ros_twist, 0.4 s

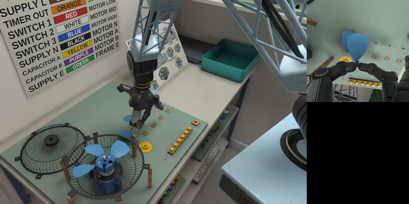R 568 180 104, 2 -2 -100, 43 -90 3, 4, tips 0 -16 158, 30 126 155, 0 11 160, -30 109 170. Base. Camera 0 584 763, 61 -49 -63, -61 -79 2

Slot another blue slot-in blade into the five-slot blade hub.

twist: {linear: {x: -0.090, y: 0.178, z: 0.147}, angular: {x: -0.01, y: 0.00, z: 1.54}}
gripper: {position: 0.000}
thumb: {thumb_x: 0.000, thumb_y: 0.000, thumb_z: 0.000}
index: {index_x: 0.000, index_y: 0.000, index_z: 0.000}
middle: {middle_x: 0.000, middle_y: 0.000, middle_z: 0.000}
ring: {ring_x: 0.000, ring_y: 0.000, ring_z: 0.000}
cmd_vel: {linear: {x: 0.000, y: 0.000}, angular: {z: 0.000}}
